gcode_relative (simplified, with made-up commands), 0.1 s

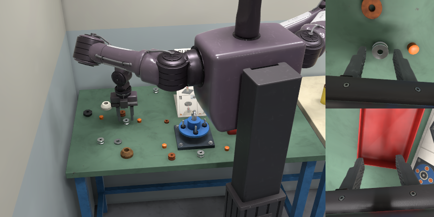R 294 -197 113, 0 0 -100, 100 5 0, 51. L 486 305 32, -1 0 -100, -21 -98 0, 44. Base. Camera -929 546 1047, 79 -23 -56, -29 -96 -2

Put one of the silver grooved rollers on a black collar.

T2 G91 G1 X0.4 Y-0.2 Z-5.1 A0.2 B-0.2 C0.0 S43.8
